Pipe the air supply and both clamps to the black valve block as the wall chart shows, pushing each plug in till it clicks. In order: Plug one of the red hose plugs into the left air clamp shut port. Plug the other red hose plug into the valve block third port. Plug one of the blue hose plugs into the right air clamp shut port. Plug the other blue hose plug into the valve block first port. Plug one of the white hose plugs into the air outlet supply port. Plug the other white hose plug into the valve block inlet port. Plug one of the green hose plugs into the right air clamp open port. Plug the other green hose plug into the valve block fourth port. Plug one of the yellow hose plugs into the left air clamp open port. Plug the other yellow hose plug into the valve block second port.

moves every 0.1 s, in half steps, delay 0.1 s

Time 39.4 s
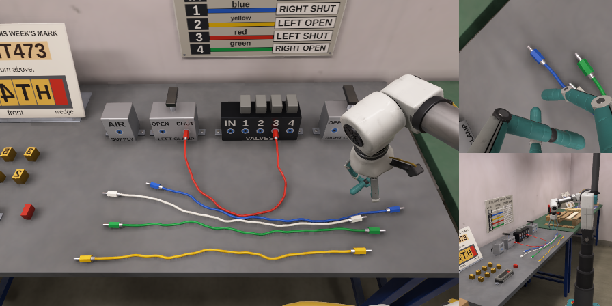C551 R586667356537592514414539468043t500553654i514508700m487508700e595570270

R529520476501528498500
R517510483500518500500
R508504488500510500500
R503500493
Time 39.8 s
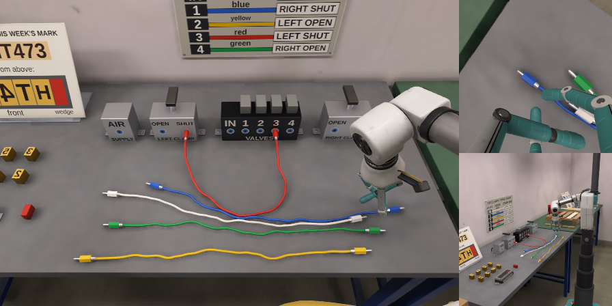C551 R592672351539592507410540484043t500553654i514508700m487508700e595570270

hold
hold
hold
R504518500500502500500
R512538499500504500500
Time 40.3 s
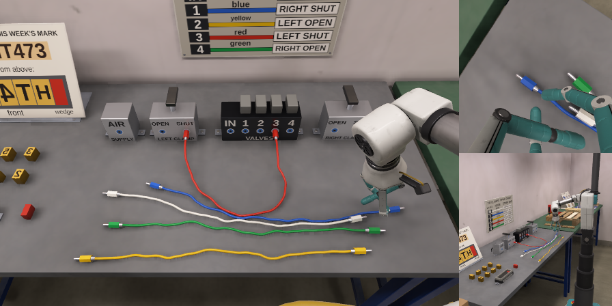C551 R593673350539592506409540486043t500553654i514508700m487508700e595570269

R518554500
R522552501
R522540501
R520526500
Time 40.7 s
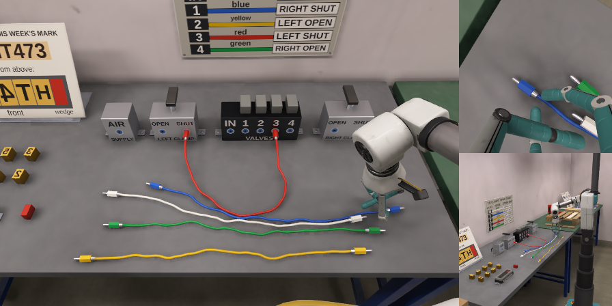C551 R595679350539592505409540487043t500553654i514508700m487508700e595573271

R513516500
R509508500
hold
Rm498500500
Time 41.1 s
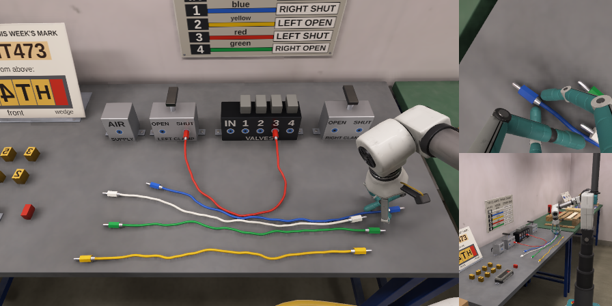C551 R598683351539592505409540487043t500553654i513507699m487508699e594575271

Rm497501500
Ri500502501m497501501
R499502497i501503501m497502501
Ri502503502m497503502
Ri483492496m515492497
hold
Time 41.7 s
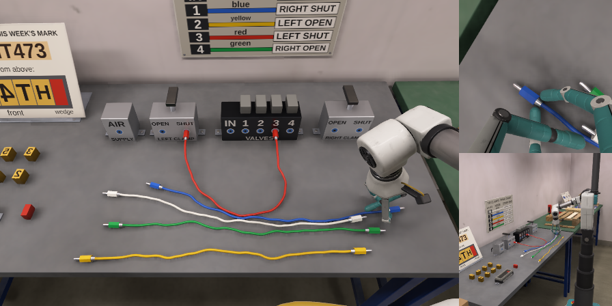C551 R598683351539592506409540487042t500553654i512507699m487507699e594575271

Rm514493497
Ri488499497m511500498
Ri488501497
Ri488500497
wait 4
R499476497500496500500
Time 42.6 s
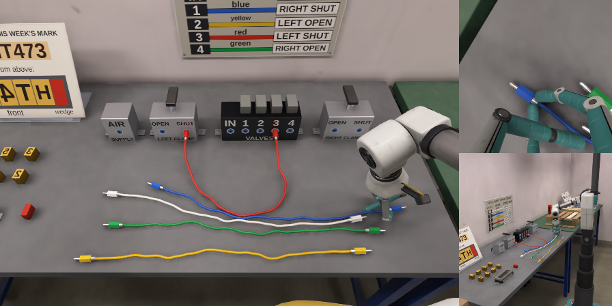C551 R598684351539592506409540487034t500553654i508502699m491502700e594575271

R500452500500492500500
R500428509500478500500
R498420519500466500500
R498426528500456500500
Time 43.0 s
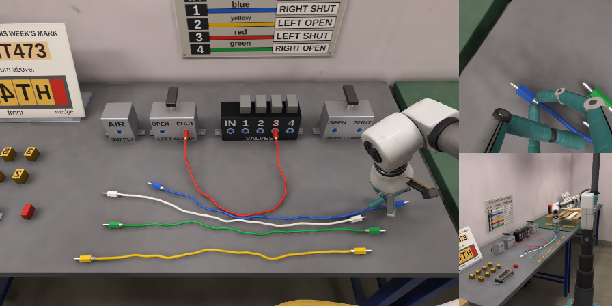C551 R599677352539592508410540481035t500553654i508503700m490503700e595571270

R498438537500452500500
R501456545500450500500
R503472550500450500500
R503486554500448500500
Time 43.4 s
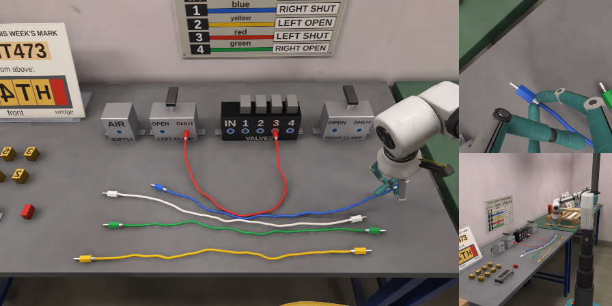C551 R599668359535592518418539458035t500553654i508503700m490503700e596565267

R502492558503448499500
R502496563503448499500
R501496564503448499500
R503496565502450501500
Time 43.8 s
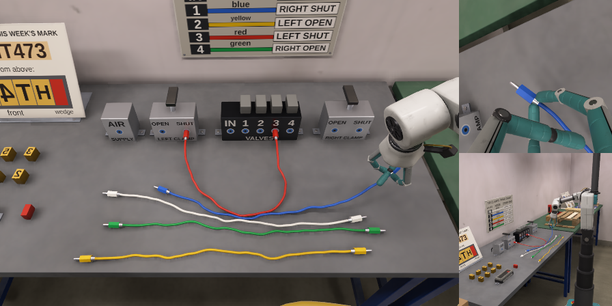C551 R599667369529592527433540437035t500553654i508503700m490503700e596566268

R503496565500450500500
R496498565500450500500
R489502566503448499500
R479510563503448499500e485540533
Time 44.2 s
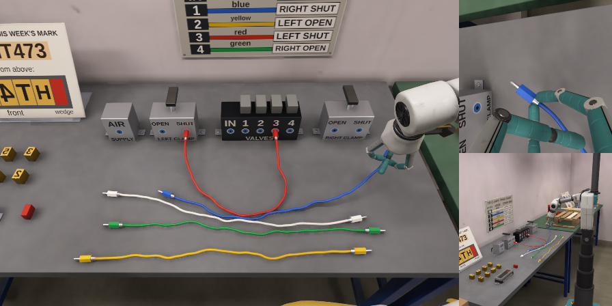C551 R599667380520592533453539421035t500553654i508503700m490503700e595571271

R474520561503448499500
R469526556503448499500
R467530551503450499500
R471526539500456500500
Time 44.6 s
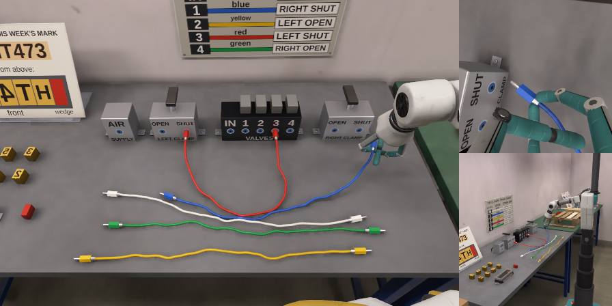C551 R594671391509592538478539411035t500553654i508503700m490503700e592578276

R478518529500462500500
R484510519503472499500
R490506513503480499500
hold
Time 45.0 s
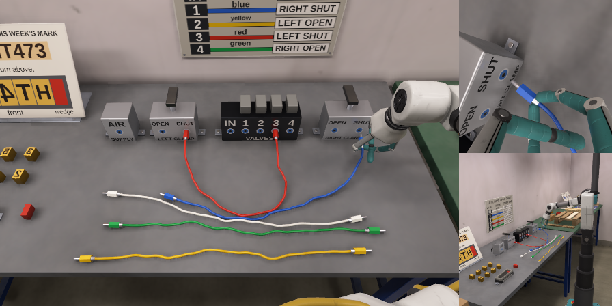C551 R591674396502592540496540408035t500553654i508503700m490503700e590583280

hold
hold
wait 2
R504496506
R507496514
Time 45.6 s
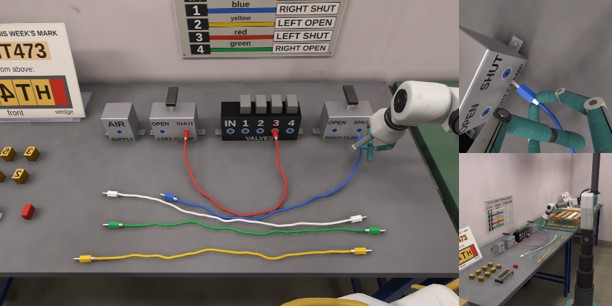C551 R590675397500592540499540408035t500553654i508503700m490503700e589584281

R506496520
R502496519
R500496515
R499494511
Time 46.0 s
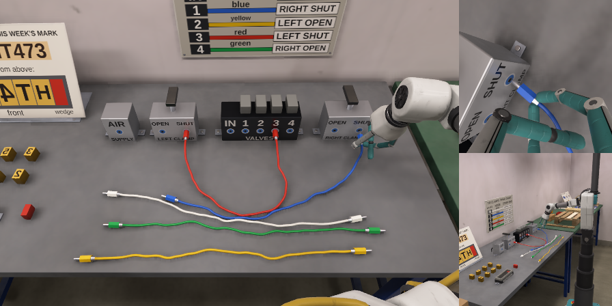C551 R592675400500592540499540408035t500553654i507503700m490503700e588586283

R501494507
R501490507
R503490508
R504488511
